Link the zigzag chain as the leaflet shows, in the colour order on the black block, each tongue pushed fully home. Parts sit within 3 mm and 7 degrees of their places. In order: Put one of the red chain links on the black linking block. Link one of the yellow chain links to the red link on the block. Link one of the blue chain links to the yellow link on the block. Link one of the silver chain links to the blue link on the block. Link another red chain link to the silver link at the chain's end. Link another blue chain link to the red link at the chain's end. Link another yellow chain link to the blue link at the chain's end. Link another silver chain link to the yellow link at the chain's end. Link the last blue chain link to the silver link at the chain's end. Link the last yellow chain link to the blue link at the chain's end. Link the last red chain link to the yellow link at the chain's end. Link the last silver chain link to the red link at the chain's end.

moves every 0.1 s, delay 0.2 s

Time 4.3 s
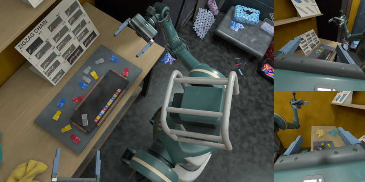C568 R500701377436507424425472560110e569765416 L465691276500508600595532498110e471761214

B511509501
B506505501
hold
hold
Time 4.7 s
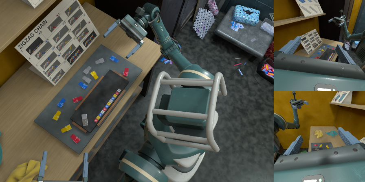C568 R490701375436507423425472560110e559765414 L455691274499508600595532499110e462761212

hold
hold
hold
R501506501504506495460
R502514503508513490460 L500500500500500500460
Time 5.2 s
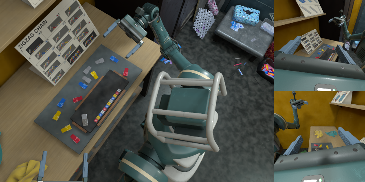C568 R490701375436507423425472560110e558765414 L455691274499508600595532499110e461761212

R504521505512521484460 L501500500500500500460
R505526506513527479460 L500500500500500500460
R505528507511530477460e523466517 L500500500500500500460
R506529508508531477460 L500500500500500500460
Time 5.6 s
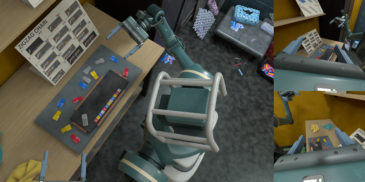C568 R490706376426524437432475569090e565760419 L455691274499508600595532499096e461761212

R505529509505532477461 L500500500500500500460
R506529509502533478500 L500500500500500500466
R506530508499534480500
R506531508497535481500e487465504
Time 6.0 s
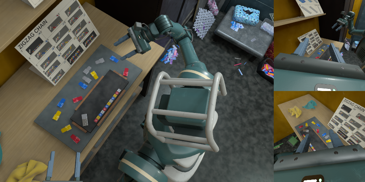C568 R492717379420552472457481588058e571746425 L455691274499508600595532499064e461761212

R506532508495536484500e495459504
R507533509494537486500e495460502
R507535509493538489500e494466500
R506536509493538492500e490471497
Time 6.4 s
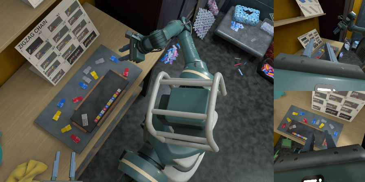C568 R494732383436576513507489599033e567731427 L455691274499508600595532499035e461761212

R507538508493539495500e491474497
R507539508494539498500e490476496
R506541509496540500500e486479495
R506543509499540502500e480479492
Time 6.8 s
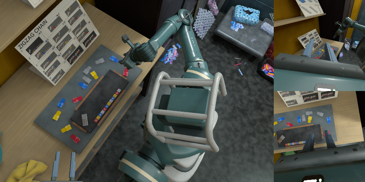C568 R497745387457584533551493586033e564719426 L455691274499508600595532499035e461761212

R506547509502540503500e474480490
R507549509504539504500e467489487
R507554509507539503500e460503486
R506556508509536502500
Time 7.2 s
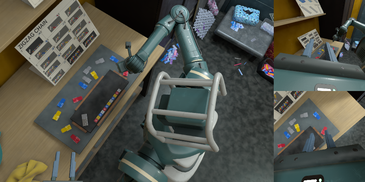C568 R500765392483585550593497537033e556710423 L455691274499508600595532499035e461761212

R505546506508528501500
R504532503506518501500
R502516501503509501500
R500506500
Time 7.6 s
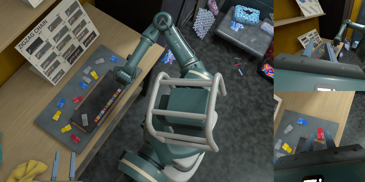C568 R502785395506579561600498492033e540716417 L455691274499508600595532499035e461761212

R500500500500500500500
R500500500
R500502501
R499511506
